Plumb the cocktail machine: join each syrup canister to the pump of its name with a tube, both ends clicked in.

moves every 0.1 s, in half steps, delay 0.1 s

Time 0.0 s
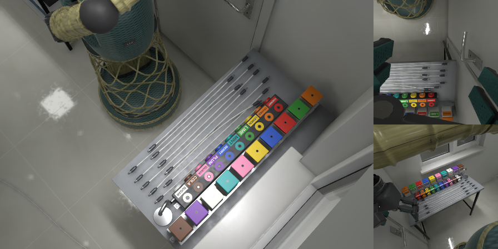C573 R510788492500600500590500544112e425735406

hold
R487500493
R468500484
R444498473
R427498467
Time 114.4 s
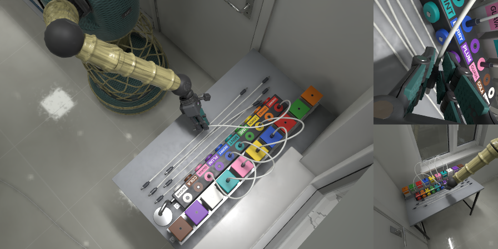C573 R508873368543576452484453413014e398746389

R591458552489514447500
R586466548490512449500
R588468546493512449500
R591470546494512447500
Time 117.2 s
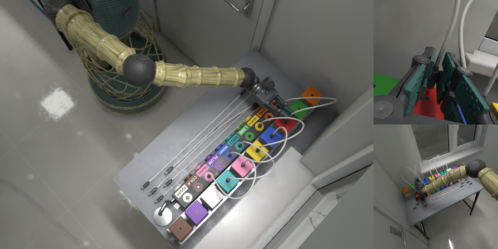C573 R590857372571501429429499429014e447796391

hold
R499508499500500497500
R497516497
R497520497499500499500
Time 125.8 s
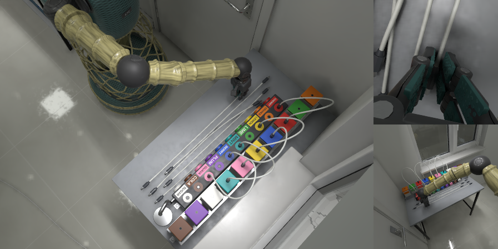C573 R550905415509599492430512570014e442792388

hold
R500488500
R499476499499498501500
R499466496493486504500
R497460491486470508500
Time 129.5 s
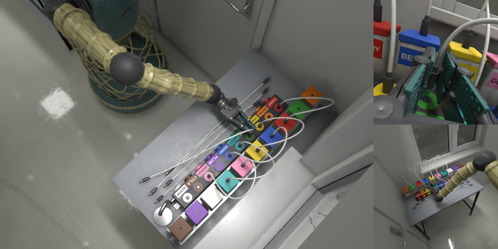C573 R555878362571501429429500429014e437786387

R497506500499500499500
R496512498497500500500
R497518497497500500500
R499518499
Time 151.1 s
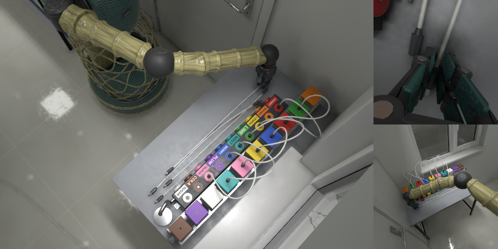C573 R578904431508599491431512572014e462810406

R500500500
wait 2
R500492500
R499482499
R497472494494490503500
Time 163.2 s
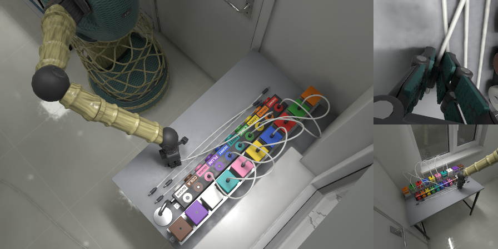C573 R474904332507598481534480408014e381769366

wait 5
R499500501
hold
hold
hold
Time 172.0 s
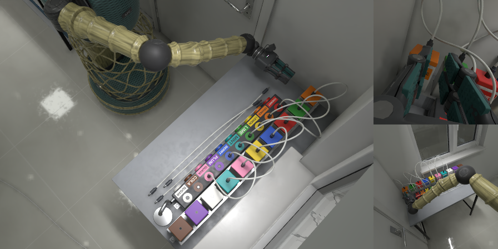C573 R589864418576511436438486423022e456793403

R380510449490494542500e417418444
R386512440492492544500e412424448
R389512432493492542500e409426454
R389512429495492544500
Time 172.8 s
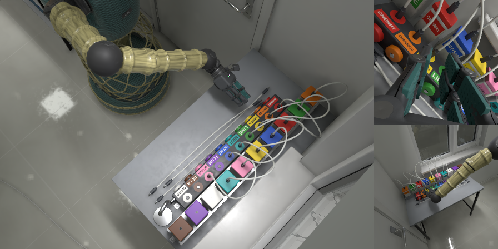C573 R541869389565550443470449420022e418764385

R396514419503488544500
R399514419504488543500
R399514417506486541500
R402516417507484540500
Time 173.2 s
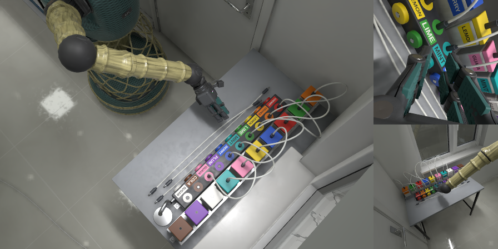C573 R519872372553569450494445417022e401752385

R410514423509484536500
R417512427509484533500e478450538
R424512431509484530500e481464526
R431510436509482527500e458496488
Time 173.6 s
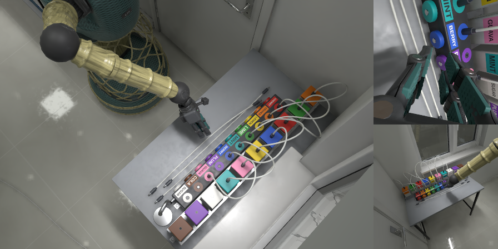C573 R501875356540583461517452414022e393743389

R430512434511482526500e429528449
R424516429511480526500e407554422
R421518426511478526500
R417518421511474526500
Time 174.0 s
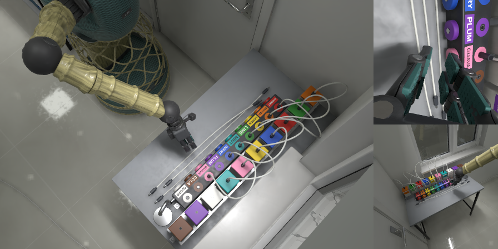C573 R485878341529592473537463415022e375753375

R412520415512470524500
R411524411512466524500
R411528411514464523500
R415532410512464522500e452568463
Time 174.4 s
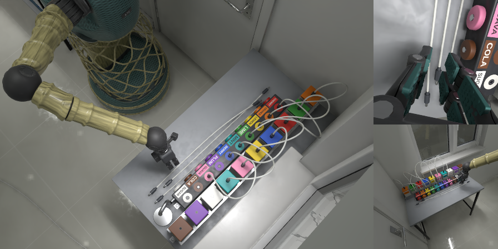C573 R466883322516598488562480424022e356771362

R418538410509464521500
R434542425507468519500
R456544445504474513500
R480532470503482509500
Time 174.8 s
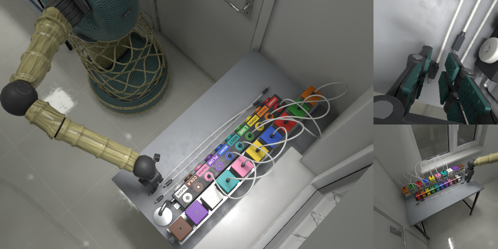C573 R452892306506600497579494440022e351783357

R495512491
hold
hold
hold
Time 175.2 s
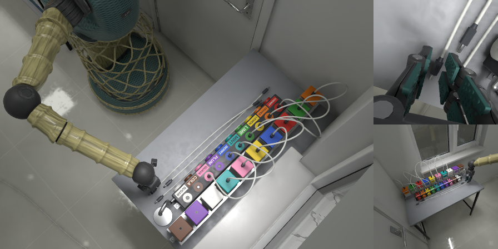C573 R451894305504600497582495442022e352784356

hold
hold
R503496503
hold
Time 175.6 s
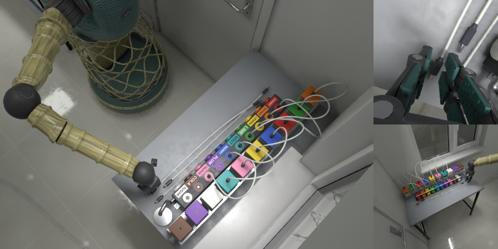C573 R451894305504600497581495442022e352784356

hold
hold
R504522499495502494500
R510542496490506487500
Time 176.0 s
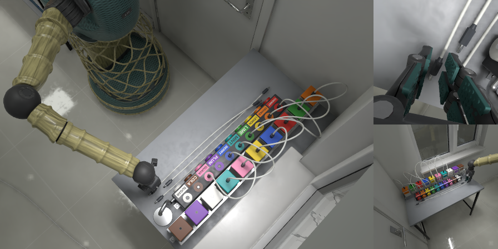C573 R452895305505600496581493442022e352785356

R510546496
R506536497
R503522500499500499500
R501510501
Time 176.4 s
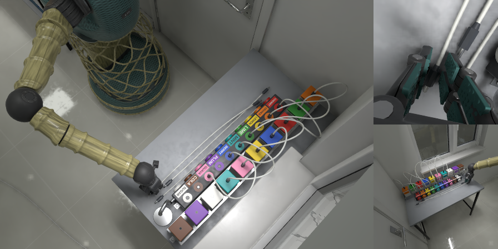C573 R453904304510599493579488440022e353788355

hold
hold
R501500501500500500478
hold
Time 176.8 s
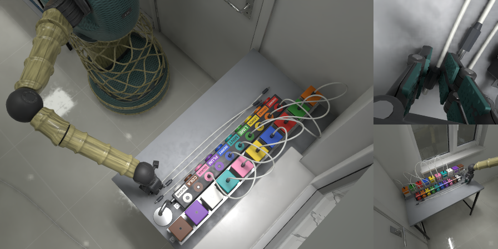C573 R453904304510599493579488440016e353788354

hold
hold
hold
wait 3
Re493512496
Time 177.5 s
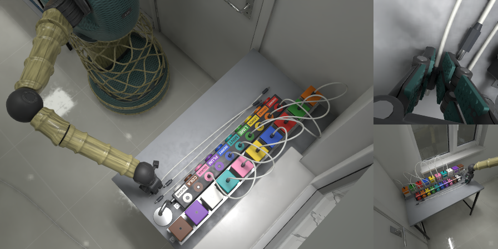C573 R453904304510599493579488440014e353788354

Re480528491
R500500500e472540488
Re469544488
R500498500e471544489
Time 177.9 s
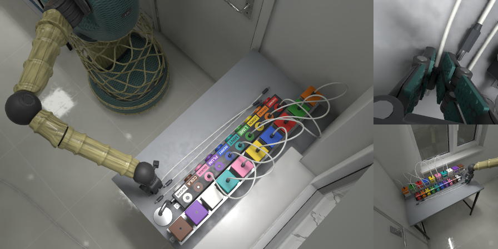C573 R453904304510599493579488440014e348795352

Re473546489
Re475544491
Re476544492
R500498500e478542494
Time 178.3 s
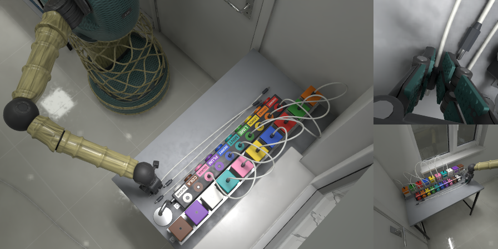C573 R453904304510599493579488440014e343805350

R500498500499500501500e483542494
R500496500e485538495
R503488503e487522498
R504474507501502499500e493498501
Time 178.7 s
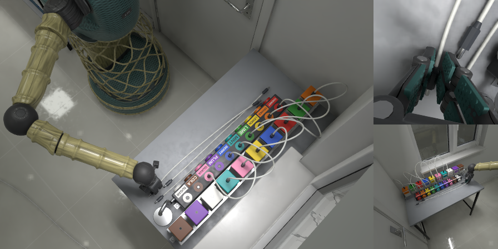C573 R453904304509599493579488440014e339812349

R504462513510512496500e487490504
R501456518519526491500
R496456525526536487500
R492458529526542484500
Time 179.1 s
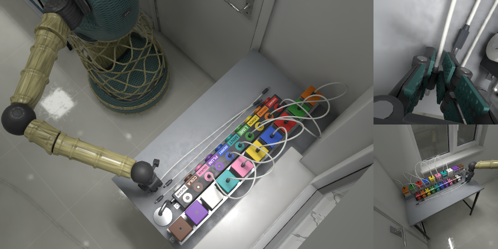C573 R454896307514599500570490429014e335811350

R489462535522546479500
R486466538516546476500
R483470538512544472500
R483472538509542466500
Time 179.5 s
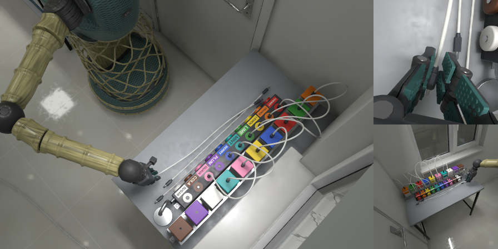C573 R451888314531595507542493409014e320813353

R482476539505540462500
R479476539501538460500
R478478540498536458500
R479480542497534456500
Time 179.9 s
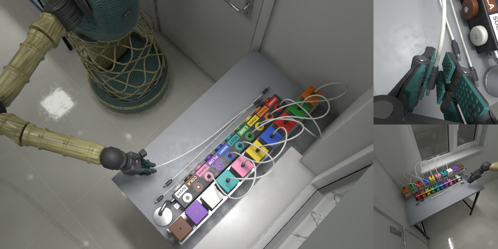C573 R447884322556583496511488401014e297821361

R479482542497532453500
R479482539497530453500
R481484535497524459500
R484486532498518463500
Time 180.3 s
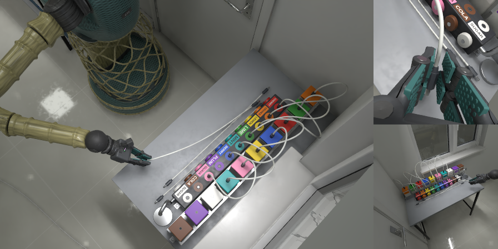C573 R442880330577560479483487402014e280832371

R488488528498516466500
R489488524498514472500
R491490520499512476500
R492490518499512479500
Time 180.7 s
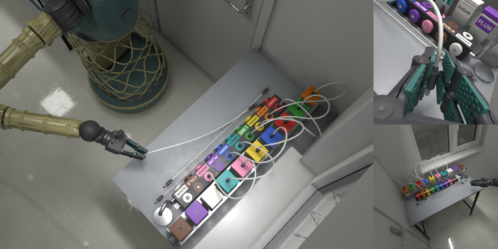C573 R439877336586542469470491405014e272837377

R492490518498512477500
R492486518499510476500
R494484517499510476500e487514512
R500486511499512476500e498508504
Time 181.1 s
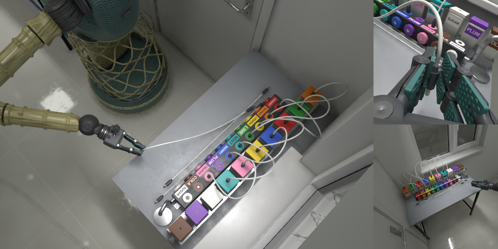C573 R437875339588527462461497408014e269840380

R523494489496516482500
R546496462493520484500
R562504444492522488500
R568504435493520490500
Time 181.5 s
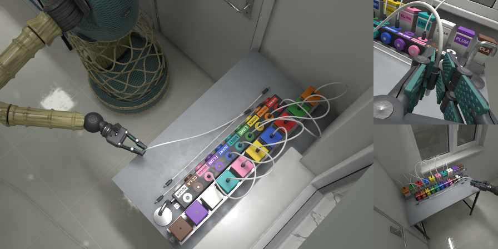C573 R444874335586514451450499413014e281832370

R574504430493520490500e631436426
R583506425493522490500e643450430
R587510420493524490500
R590510418492526488500
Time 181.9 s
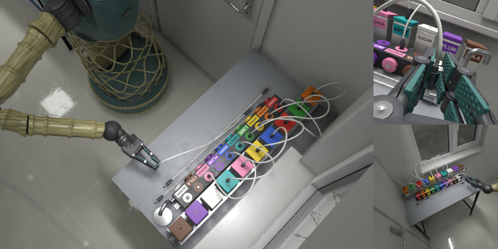C573 R460875319579505438438499421014e309820356

R590508418493522490500
R591510416
R583510425
R565508438
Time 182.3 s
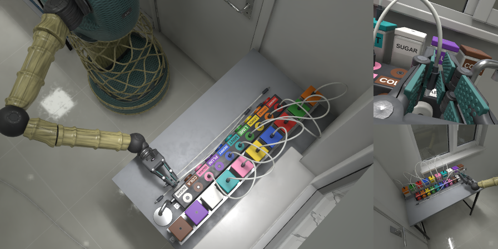C573 R479877302571497430430500429014e336818349

R544504459
R520502481
hold
hold
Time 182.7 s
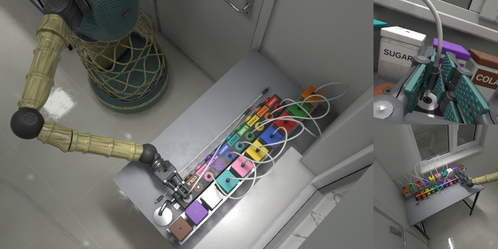C573 R487878294571498430430500429014e343818348

hold
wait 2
R499498501
hold
hold
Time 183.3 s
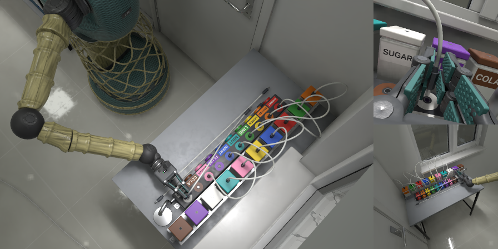C573 R487878294571498430430500429014e343818348

hold
R499506499
R496512496499500499500
R497516497
R499518499
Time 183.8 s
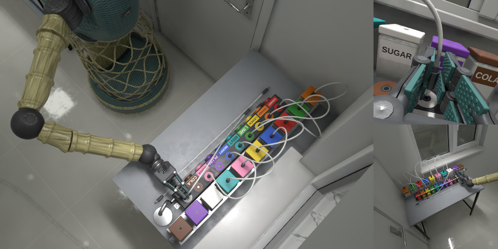C573 R486880294571497430429500429014e343819348

R501520501
R501524501501500501500
R500528500504502504500
R500534500
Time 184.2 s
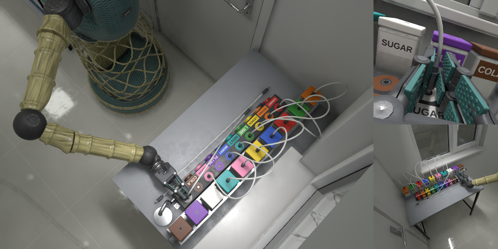C573 R487883294571497430430500429014e345821348

R500536500504500504500
R501542499505498506500
R501540499
R499532499
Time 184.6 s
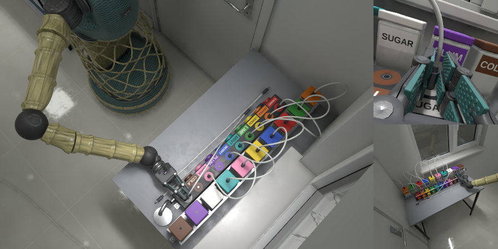C573 R487885294571497429429500429014e346822347

R499516499504500504500
R497498500501500501500
R499496501
R499494501
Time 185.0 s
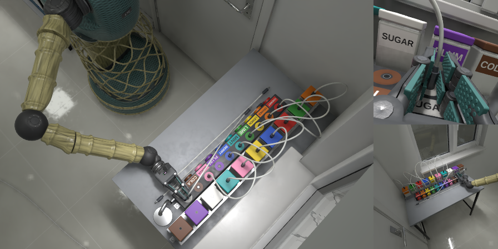C573 R487885294571497430429500429014e345822348

R499494501500500500500
hold
hold
R500498503
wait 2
R499498501
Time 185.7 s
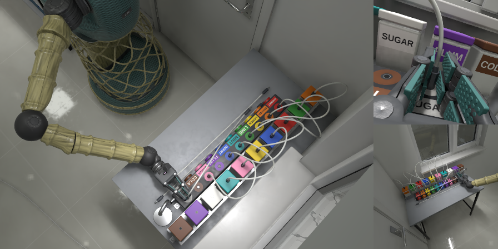C573 R487885294571497430430501429014e345822348

R501498501500500500500
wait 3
R499498501500500500510
R499498501500500500508
R499496501
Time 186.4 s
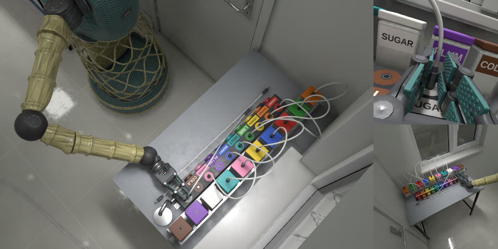C573 R486885294571497430430501429022e345822348

R500496503
hold
hold
R499500501
R487500515
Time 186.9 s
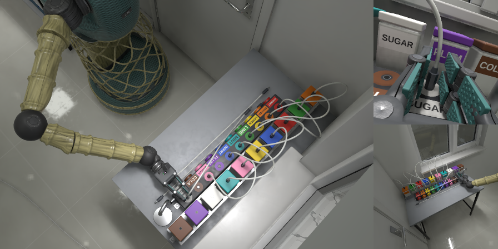C573 R486885294571497430430501429022e344821348

R468500533
R459494558511500500500
R465488580527498502500
R487484594541496503500
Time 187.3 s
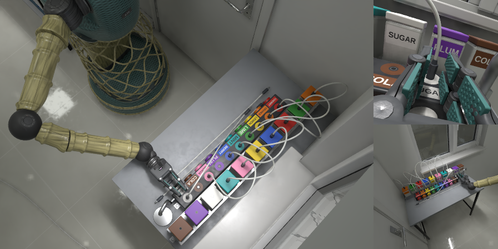C573 R480884302571501430430505429022e334820349

R514484599551494504500
R540484600555496509500
R552486596555498511500
R560486592555500514500e568414508
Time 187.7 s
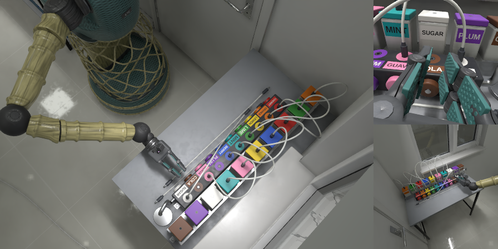C573 R483881323572529437431527433022e336809350

R563488589555504517500e583404512
R565488587552508520500
R567492583549512523500
R567492577547518524500
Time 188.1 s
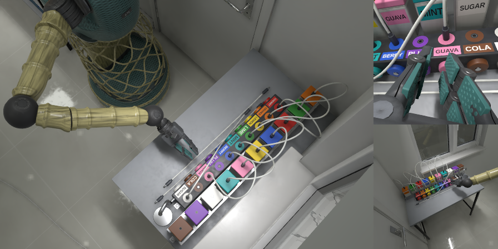C573 R496879341564559451424541450022e355790354

R569494578545524524500
R570496580542530524500
R573496577539534524500
R574498576536538521500
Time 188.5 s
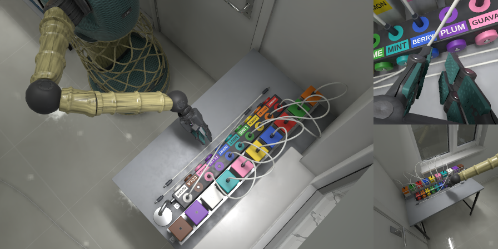C573 R511878358544582463410539479022e382777362

R576502574533542518500
R574506573528546515500
R577508570525548512500
R580512567524548511500
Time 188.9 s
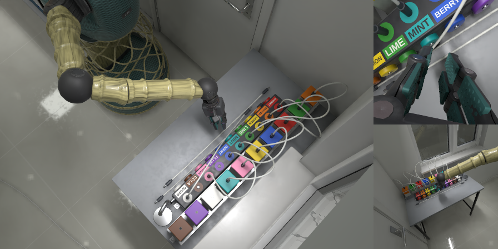C573 R527879374523594473406528517022e408778371

R582518563524550508500
R580528559523550503500
R579542552520550501500
R568550537518546499500
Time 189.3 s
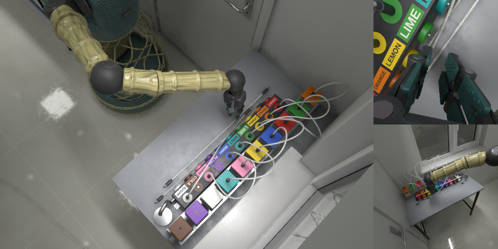C573 R545884387510598484418517554022e430786380

R548550518514538498500
R524538505509526497500
R507516499503512497500
hold
